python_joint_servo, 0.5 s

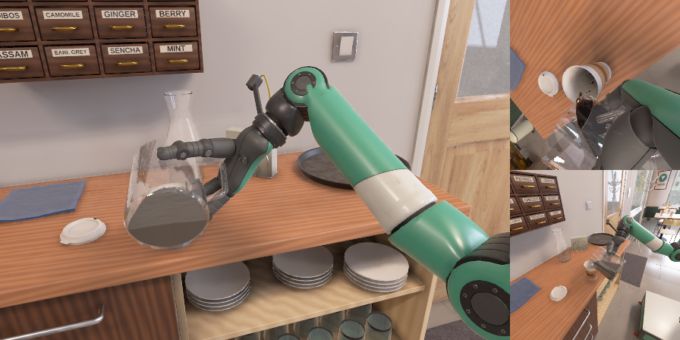R joints -16 18 106 46 -96 109, 586 361 1069, -10 99 -7, 27 -4 -96, 107, tips 18 -4 154, 30 123 155, 6 123 155. Camera 45 413 1305, 87 -32 -38, -35 -94 -2
arm.servo_j([-0.271, 0.311, 1.845, 0.806, -1.684, 1.900])
arm.gripper.move(0.107)
arm.move_thumb(0.018, -0.004, 0.154)
arm.move_index(0.030, 0.123, 0.155)
arm.move_middle(0.006, 0.123, 0.155)

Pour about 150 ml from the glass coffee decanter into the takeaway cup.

arm.servo_j([-0.262, 0.329, 1.821, 0.837, -1.708, 1.936])
arm.gripper.move(0.092)
arm.move_thumb(0.022, 0.023, 0.156)
arm.move_index(0.029, 0.104, 0.158)
arm.move_middle(0.006, 0.114, 0.155)
